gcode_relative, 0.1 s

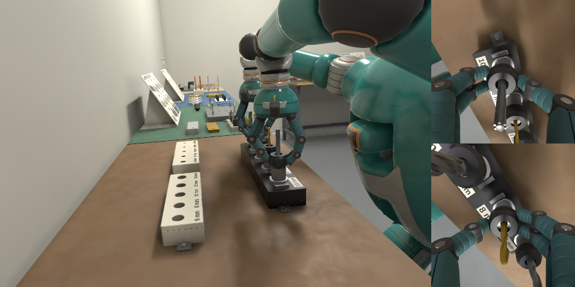R 370 -198 966, -1 0 -100, 87 -50 0, 33, tips 0 -25 145, 12 25 146, -12 24 146. L 374 36 965, -2 -1 -100, 94 -33 -2, 34, tips 0 26 145, 12 -25 146, -12 -25 146. Base. Camera 541 635 1175, -6 -96 -27, -99 8 -7

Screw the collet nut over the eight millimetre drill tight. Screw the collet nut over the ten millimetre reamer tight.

T1 G91 G1 X0.2 Y0.5 Z0.0 A0.1 B0.1 C-11.8 S18.0
T2 G91 G1 X0.1 Y0.3 Z0.0 A-0.5 B0.1 C-11.9 S18.9
T2 M100 (thumb) 0.0 -1.0 0.0
T2 M100 (index) 0.0 1.1 0.0
T2 M100 (middle) 0.0 2.1 0.0
